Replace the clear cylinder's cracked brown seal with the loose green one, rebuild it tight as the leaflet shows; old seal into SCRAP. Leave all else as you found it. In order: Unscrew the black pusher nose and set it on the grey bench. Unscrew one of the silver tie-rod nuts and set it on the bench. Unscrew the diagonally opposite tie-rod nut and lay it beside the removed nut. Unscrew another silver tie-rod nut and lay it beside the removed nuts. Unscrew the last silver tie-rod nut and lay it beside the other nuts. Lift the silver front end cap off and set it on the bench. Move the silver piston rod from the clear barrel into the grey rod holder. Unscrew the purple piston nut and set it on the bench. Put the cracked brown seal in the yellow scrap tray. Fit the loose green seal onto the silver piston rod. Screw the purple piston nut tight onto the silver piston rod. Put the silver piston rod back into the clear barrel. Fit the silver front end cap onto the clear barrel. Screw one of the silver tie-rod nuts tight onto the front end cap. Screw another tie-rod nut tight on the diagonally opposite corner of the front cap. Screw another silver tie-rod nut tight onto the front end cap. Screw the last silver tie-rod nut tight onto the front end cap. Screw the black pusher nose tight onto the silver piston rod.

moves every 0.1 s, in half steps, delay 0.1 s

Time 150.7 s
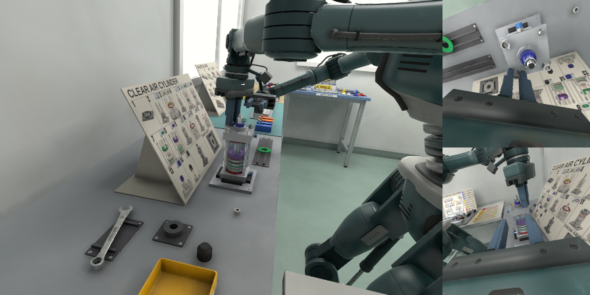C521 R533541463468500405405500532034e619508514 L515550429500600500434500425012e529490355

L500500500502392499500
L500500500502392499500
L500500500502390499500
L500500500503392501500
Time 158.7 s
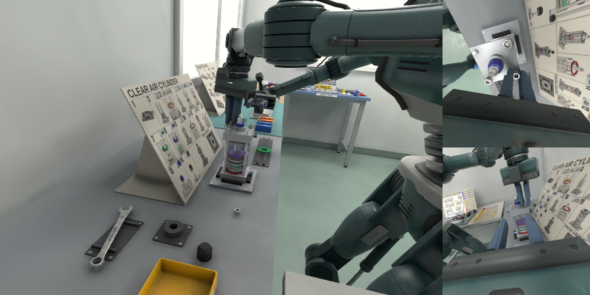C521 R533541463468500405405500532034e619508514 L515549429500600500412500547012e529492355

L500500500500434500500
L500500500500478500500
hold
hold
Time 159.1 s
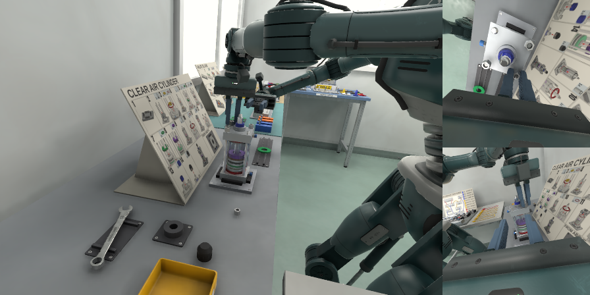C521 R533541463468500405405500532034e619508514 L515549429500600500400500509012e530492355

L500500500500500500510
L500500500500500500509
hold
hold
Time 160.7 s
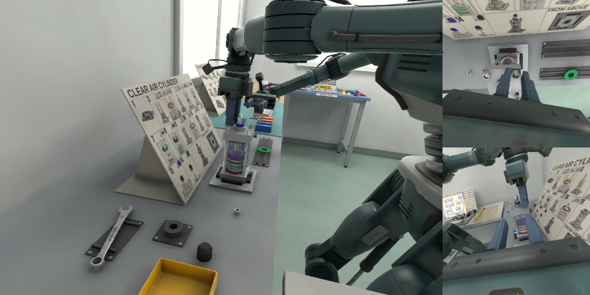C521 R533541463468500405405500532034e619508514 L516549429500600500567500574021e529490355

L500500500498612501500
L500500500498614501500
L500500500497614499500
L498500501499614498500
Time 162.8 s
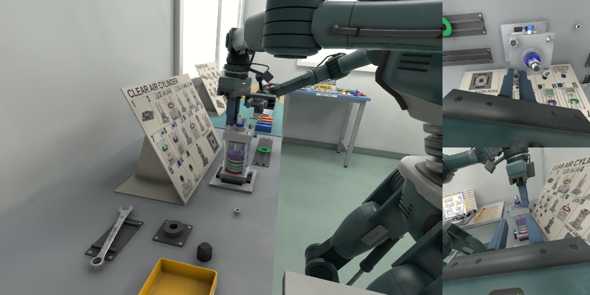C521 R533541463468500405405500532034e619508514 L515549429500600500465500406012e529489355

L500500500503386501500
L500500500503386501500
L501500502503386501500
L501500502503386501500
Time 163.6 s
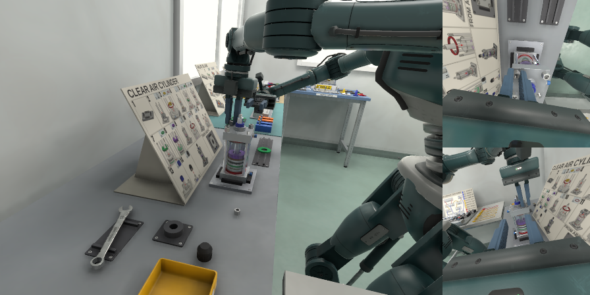C521 R533541463468500405405500532034e619508514 L515549429500600499598500482012e529489355

L501500502503386501500
L501500502503386501500
L501500502503386501500
L501500502503388501500
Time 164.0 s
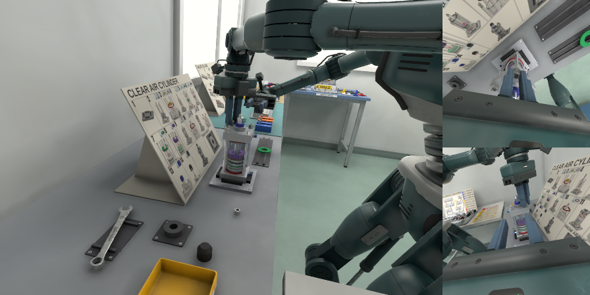C521 R533541463468500405405500532034e619508514 L516549429500600500570500572012e529489355

L500500500503386501500
L500500500503386501500e499512498
L500500500501386502500
L500500500501386502500
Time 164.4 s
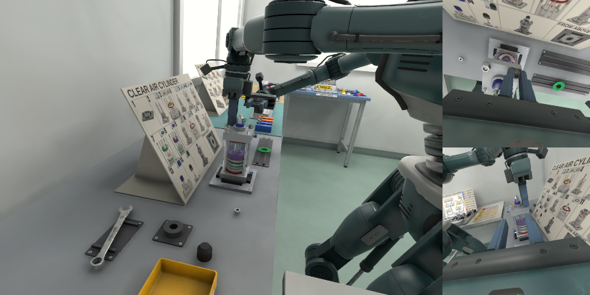C521 R533541463468500405405500532034e619508514 L516549429500600500501500600012e529491355

L500500500503386501500
L500500500503386501500
L500500500502386499500
L500500500502384499500
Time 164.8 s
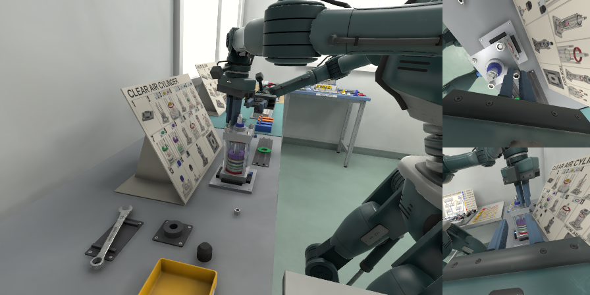C521 R533541463468500405405500532034e619508514 L515549429500600500418500557012e529491355

L500500500503384501500
L500500500503412501510
L500500500500458500509
hold
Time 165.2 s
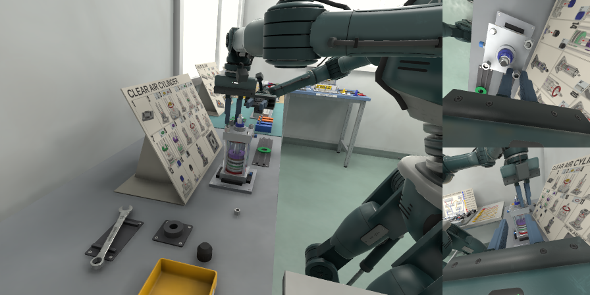C521 R533541463468500405405500532034e619508514 L515549429500600500400500509022e530492355

hold
L500500500500526500500
L500500500500570500500
L500500500500600500500
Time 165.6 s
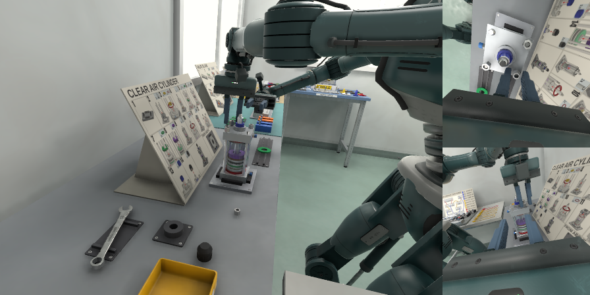C521 R533541463468500405405500532034e619508514 L516549429500600500405500533021e529492355

L500500500500608500500
L500500500498610501500
L500500500498610501500
L500500500497610499500
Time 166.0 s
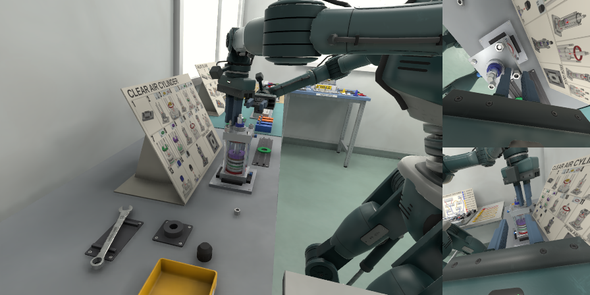C521 R533541463468500405405500532034e619508514 L516549429500600500461500592021e529491355

L499500498497610499500
L500500500500610500500
L500500500500608500500
L500500500498608501500
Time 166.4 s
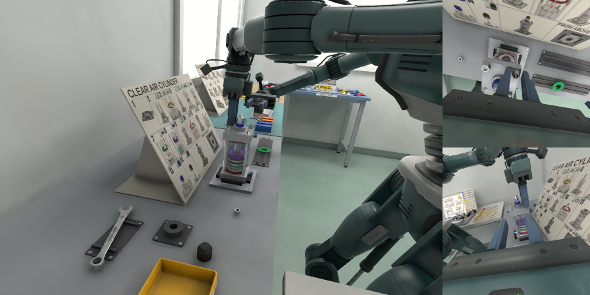C521 R533541463468500405405500532034e619508514 L516549429500600500542500591021e529490355

L500500500497610499500
L500500500497610499500
L498500501500610500500
L500500500500608500500
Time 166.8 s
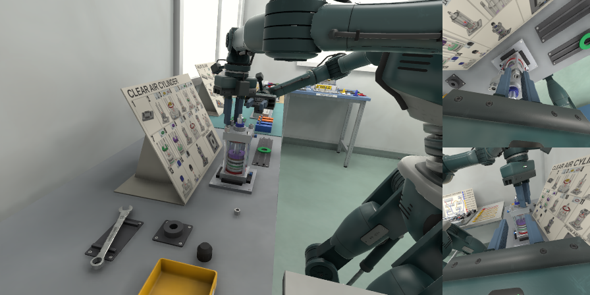C521 R533541463468500405405500532034e619508514 L515549429500600500596500529021e529490355

L500500500498608501500
L500500500497610499500
L500500500497610499500
L500500500500610500500
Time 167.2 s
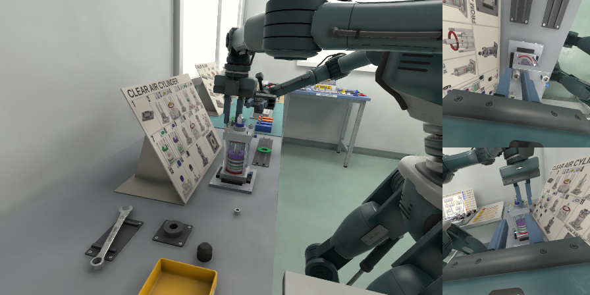C521 R533541463468500405405500532034e619508514 L515549429500600500586500449021e529489355

L500498500500610500500
L500498500497586499500
L500500500497540499500
hold
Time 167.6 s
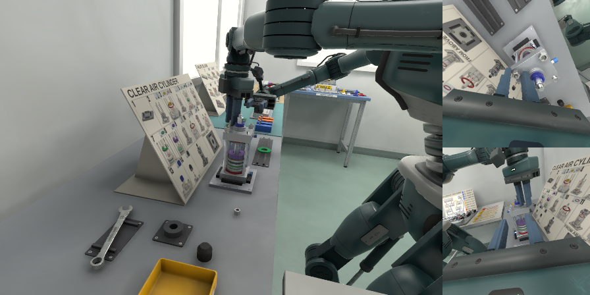C521 R533541463468500405405500532034e619508514 L515549429500600500542500409021e529489355

hold
L500500500500498500479
hold
hold
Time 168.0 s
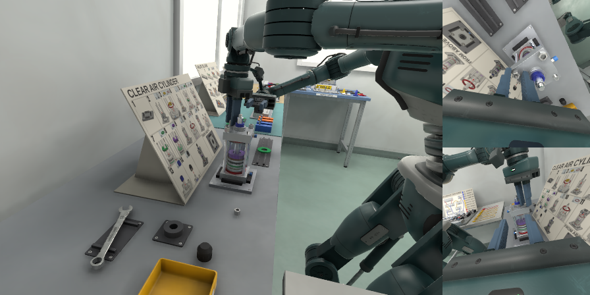C521 R533541463468500405405500532034e619508514 L515549429500600500542500409013e529489355

hold
L500500500500494500500
L500500500503454501500
L501500502503412501500
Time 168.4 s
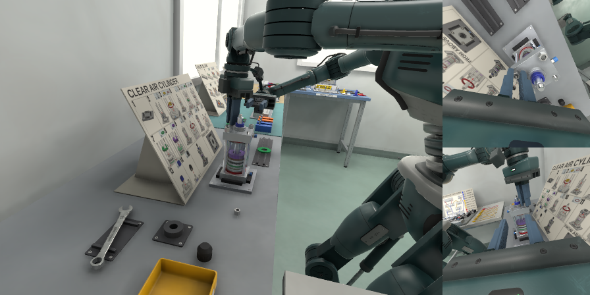C521 R533541463468500405405500532034e619508514 L515549429500600500555500417012e529489355

L501500502503394501500
L501500502503392501500
L500500500503392501500
L500500500503390501500
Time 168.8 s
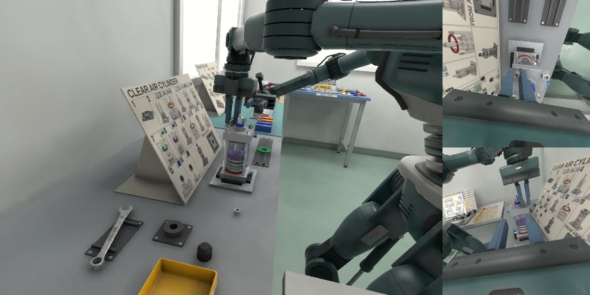C521 R533541463468500405405500532034e619508514 L515549429500600500600500494012e529489355

L500500500503390501500
L501500502503390501500
L501500502503390501500
L500500500503390501500
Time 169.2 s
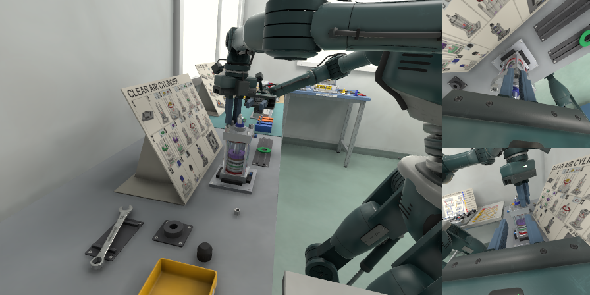C521 R533541463468500405405500532034e619508514 L515549429500600500571500570012e529489355

L500500500503390501500
L500500500503390501500
L500500500502392499500
L500500500502392499500
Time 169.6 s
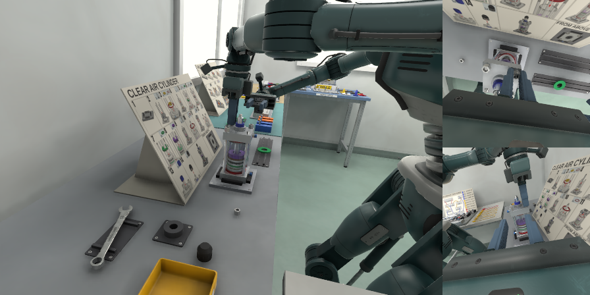C521 R533541463468500405405500532034e619508514 L515549429500600500506500600012e529490355

L500500500500390500500
L500500500502390499500
L500500500503390501500
L500500500503390501500
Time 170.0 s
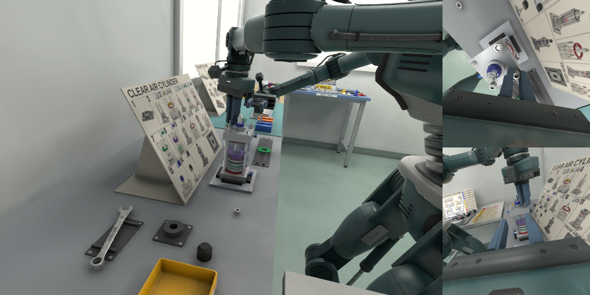C521 R533541463468500405405500532034e619508514 L515549429500600500423500563012e529490355

L500500500502390499500e500508500
L500500500502398499510
L500500500501438502509
L500500500500478500500
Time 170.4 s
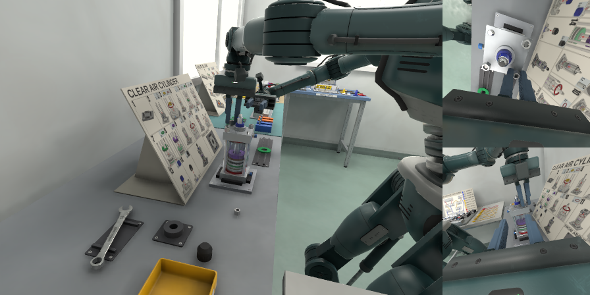C521 R533541463468500405405500532034e619509514 L516549429500600500401500510021e529491355

hold
L500500500500508500500
L500500500500548500500
L500500500500588500500
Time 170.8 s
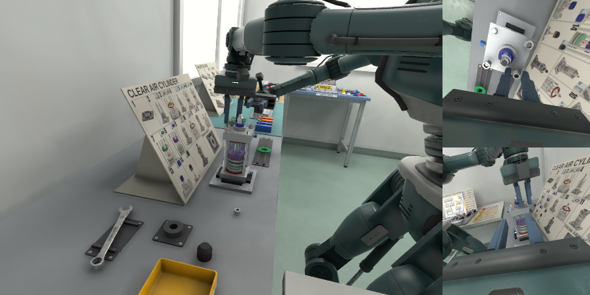C521 R533541463468500405405500532034e619508514 L516549429500600500403500524021e529491355

L500500500500606500500
L500500500498608501500
L500500500498610501500
L501500502497610499500
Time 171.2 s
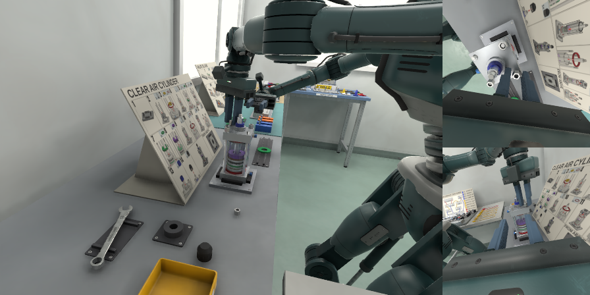C521 R533541463468500405405500532034e619509514 L516549429500600500451500587021e529490355

L500500500497610499500
L500500500500610500500
L500500500500610500500
L500500500498610501500
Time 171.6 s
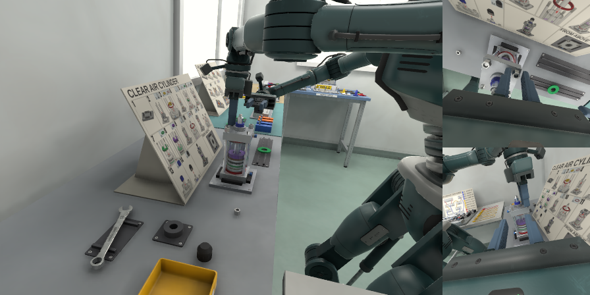C521 R533541463468500405405500532034e619509514 L516549429500600500532500595021e529490355

L500500500498610501500
L500500500498608501500
L498500501497610499500
L500500500499610498500
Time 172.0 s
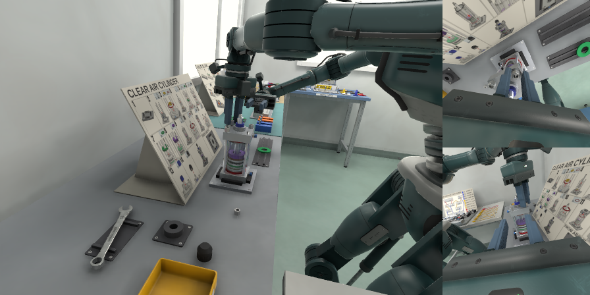C521 R533541463468500405405500532034e619509514 L515549429500600500592500539021e529489355

L500500500500610500500
L500500500500610500500
L500500500498610501500
L500500500498608501500
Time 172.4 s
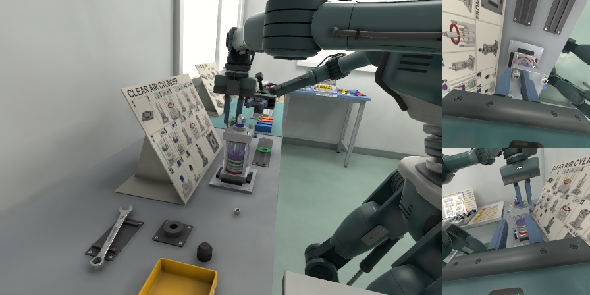C521 R533541463468500405405500532034e619509514 L516549429500600500586501449021e529489355

L500498500497610499500
L500500500497602499479
L500500500500564500500
L500500500500522500500
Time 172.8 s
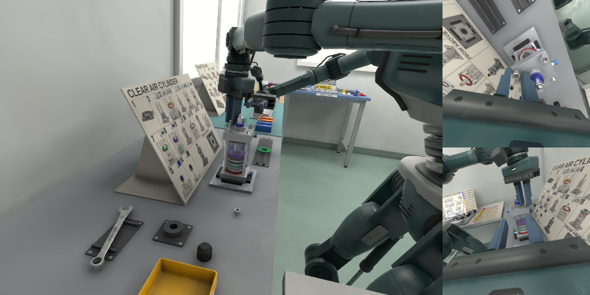C521 R533541463468500405405500532034e619509514 L516549429500600500543500410013e529489355

hold
L500500500500492500500
L500500500500454500500
L500500500500412500500
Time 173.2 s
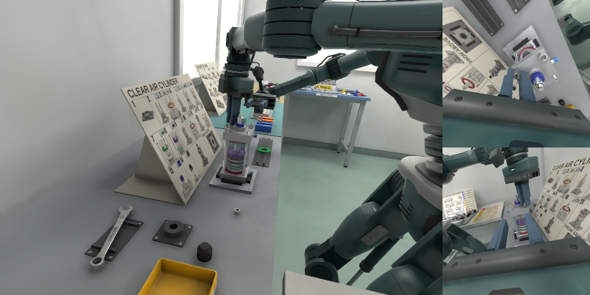C521 R533541463468500405405500532034e619509514 L516549429500600500555500417012e529489355

L500500500503394501500
L500500500503390501500
L500500500503390501500
L500500500503390501500
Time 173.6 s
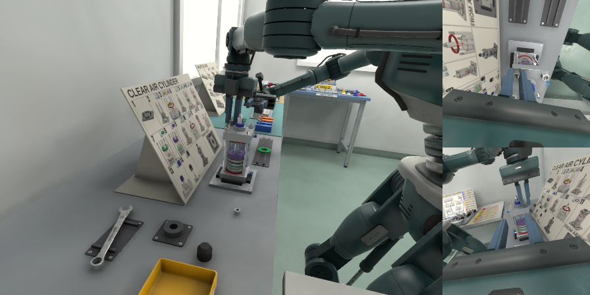C521 R533541463468500405405500532034e619509514 L515549429500600500600500495012e529489355

L500500500503390501500
L500500500502390499500
L500500500502390499500
L500500500501390502500
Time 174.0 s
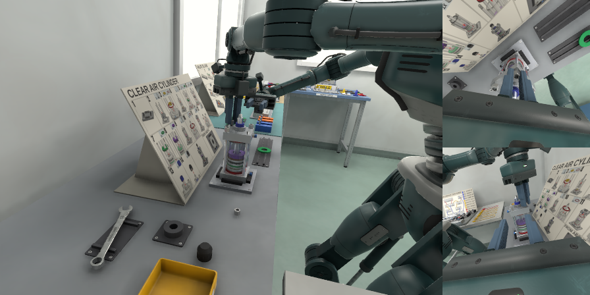C521 R533541463468500405405500532034e619509514 L515548429500600500571500571012e529489355

L500500500501392502500
L500500500503392501500e499506498
L500500500503390501500
L500500500502390499500
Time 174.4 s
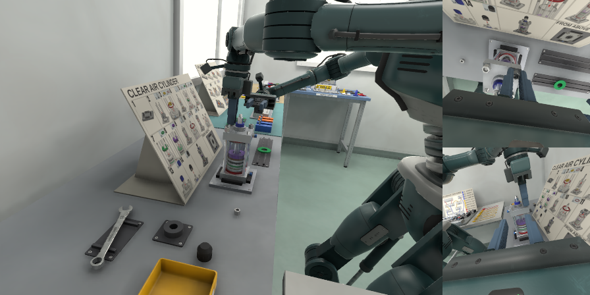C521 R533541463468500405405500532034e619509514 L515548429500600500506500600012e529490355

L501500502502390499500
L501500502503390501500
L501500502503392501500
L501500502503392501500
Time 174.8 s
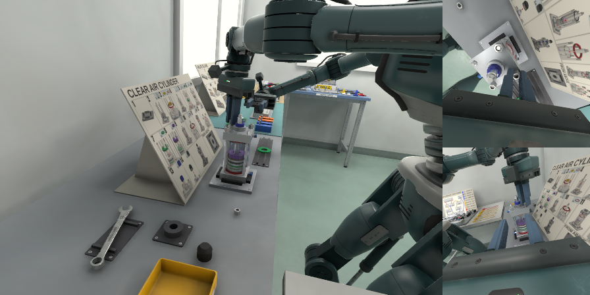C521 R533541463468500405405500532034e619509514 L515548429500600500430500571012e529490355

L501500502503390501500
L501500502503398501500
L501500502502438499500
L501500502502478499500
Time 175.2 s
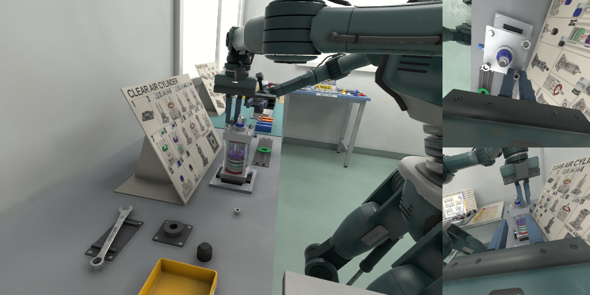C521 R533541463468500405405500532034e619509514 L515548429500600500401500511012e529491355

hold
hold
L501500502500500500510
L501500502500500500509
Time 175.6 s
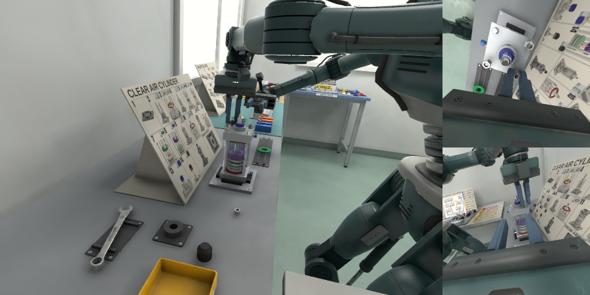C521 R533541463468500405405500532034e619509514 L516548429500600500400500508017e529491355

hold
hold
L499500498503508501500
L500500500500548500500
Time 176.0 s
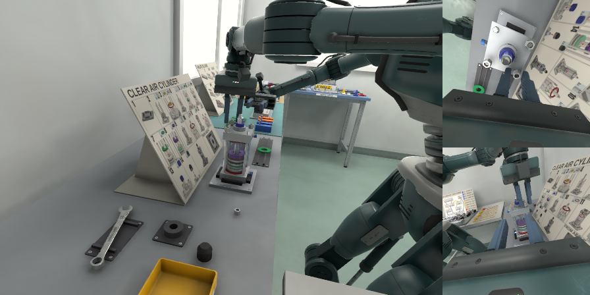C521 R533541463468500405405500532034e619509514 L516548429500600500401500511021e529491355

L500500500498588501500
L500500500498606501500
L499500498497610499500
L500500500499610498500
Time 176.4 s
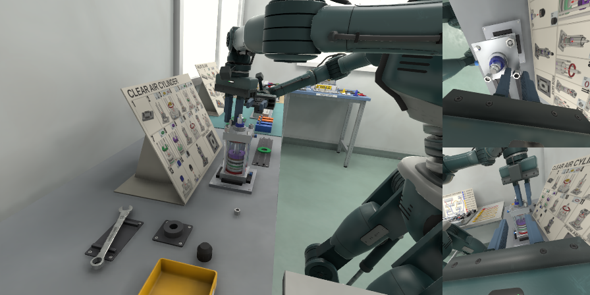C521 R533541463468500405405500532034e619509514 L516548429500600500434500575021e529490355

L500500500500610500500
L498500501498610501500
L498500501498610501500
L500500500498610501500
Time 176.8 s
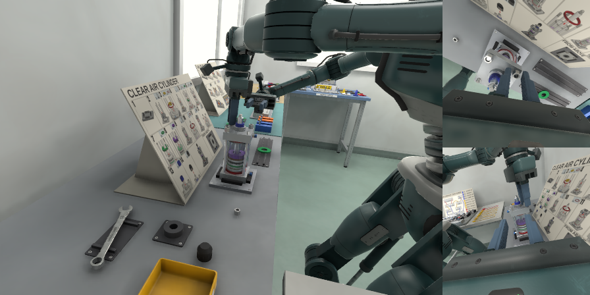C521 R533541463468500405405500532034e619509514 L515548429500600500512500599021e529490355

L500500500498610501500
L500500500500610500500
L500500500499610498500
L500500500497608499500
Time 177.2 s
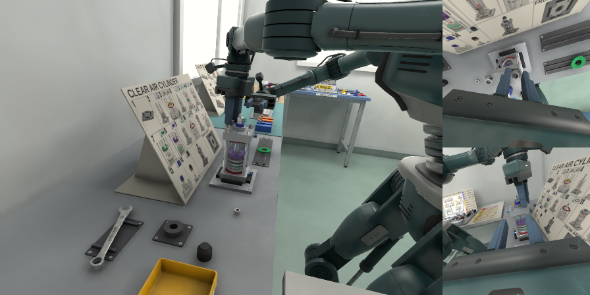C521 R533541463468500405405500532034e619509514 L515548429500600500582500557021e529489355

L500500500498610501500
L500500500500610500500
L500500500500610500500
L500500500498610501500
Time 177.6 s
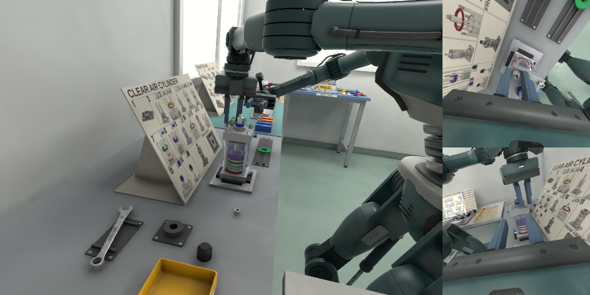C521 R533541463468500405405500532034e619509514 L516548429500600501597500477021e529489355

L500500500498610501500
L500500500497608499500
L500500500497602499479
L500500500500564500500
